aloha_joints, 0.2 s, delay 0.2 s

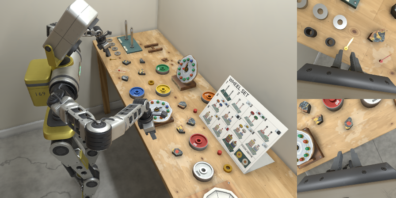R joints 115 59 -125 120 -101 63 62, 438 -249 137, 30 1 -96, 1 -100 -1, 26. L joints 101 119 -114 98 -101 59 11, 242 630 61, 28 15 -95, 47 -88 0, 24. Torso joints 468. Base. Camera 276 -1047 1088, 12 74 -66, 99 -15 2
[1.767, 2.076, -1.995, 1.718, -1.768, 1.024, 0.195, 0.22, 2.001, 1.028, -2.176, 2.089, -1.765, 1.105, 1.082, 0.23, 0.468, 0.000, 0.000, 0.000]

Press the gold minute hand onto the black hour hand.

[1.774, 2.006, -2.119, 1.634, -1.753, 0.902, 0.199, 0.22, 2.001, 1.028, -2.176, 2.089, -1.765, 1.105, 1.082, 0.23, 0.468, 0.000, 0.000, 0.000]
